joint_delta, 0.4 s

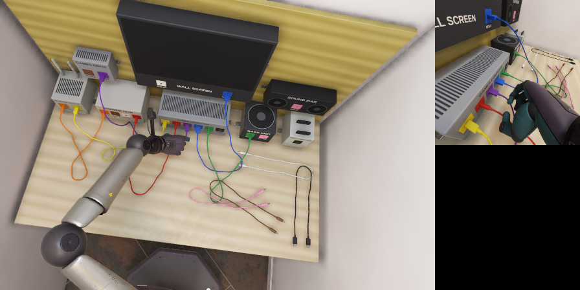R joints -51 69 -61 79 23 39 105, 690 68 80, 44 8 -89, 5 -100 -6, 8, tips 17 30 106, 18 64 108, 6 44 67, -11 42 59, -22 41 54. Torso joints 620. Base. Camera 310 -27 1158, 33 -6 -94, 11 -99 11

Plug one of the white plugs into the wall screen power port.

R546312589752449245251499t500501500i500499500m500500505r501499505l500499504 B500500500
